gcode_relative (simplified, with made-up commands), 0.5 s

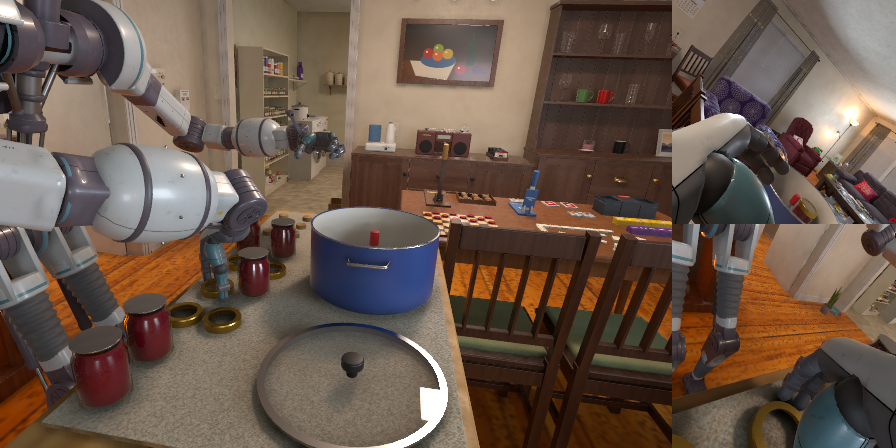R 473 -98 28, -1 0 -100, -60 80 1, 78, tips 21 9 153, 33 107 155, 9 107 154. L 599 332 264, -2 -97 -25, -98 6 -17, 84, tips 21 -5 153, 33 -111 155, 9 -110 154. Base. Camera 838 -847 442, -13 94 -32, 99 15 4

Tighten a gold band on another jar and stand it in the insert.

T1 G91 G1 X-0.2 Y0.6 Z0.3 A0.0 B0.0 C0.0 S69.0
T1 M100 (thumb) 1.0 4.8 -0.1
T1 M100 (index) 0.0 -4.3 0.0
T1 M100 (middle) 0.1 -5.7 0.6
T2 G91 G1 X0.0 Y0.0 Z0.0 A0.0 B0.0 C0.0 S84.1
